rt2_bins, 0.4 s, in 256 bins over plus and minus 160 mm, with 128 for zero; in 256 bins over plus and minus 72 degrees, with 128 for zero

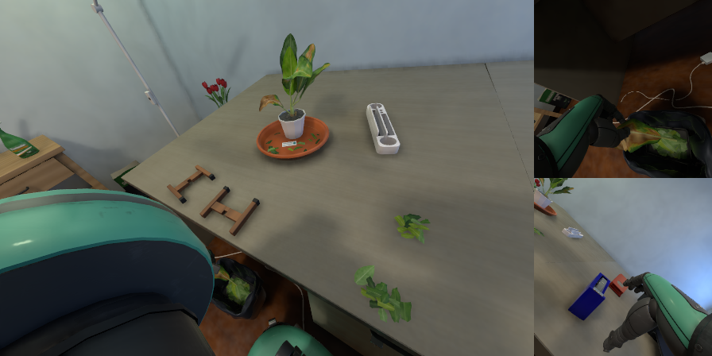R 409 -452 879, 52 16 -84, 74 40 54, 96, tips 15 -12 123, 21 106 124, 4 106 125, -13 107 122, -28 104 102. L 143 516 439, -5 -2 -100, -67 -74 5, 0, tips 16 -44 124, 16 -62 125, 7 -45 63, -10 -43 56, -22 -42 51. Base. Head 43 31. Camera 197 61 1149, 44 58 -69, 65 -73 -21

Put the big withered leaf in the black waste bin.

0 128 128 128 128 128 128 0 128 128 128 128 128 128 128 128 128 128 128 128 128 128 128 128 130 114 129 126 140 254 128 128 128 128 128 128 128 128 128 128 128 128 128 128 128 128 128 128 128 128
